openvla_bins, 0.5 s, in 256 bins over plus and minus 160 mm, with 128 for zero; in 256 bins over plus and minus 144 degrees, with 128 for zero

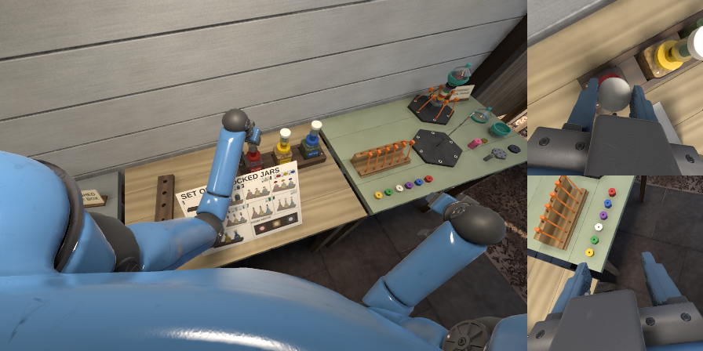R 515 87 612, 46 -4 89, 71 61 -35, 68. L -45 -139 843, 16 7 98, 94 30 -17, 43. Base. Camera 888, 0 -51 -86

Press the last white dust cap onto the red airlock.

128 128 128 128 128 128 185 128 121 117 128 128 128 86 128 128 128
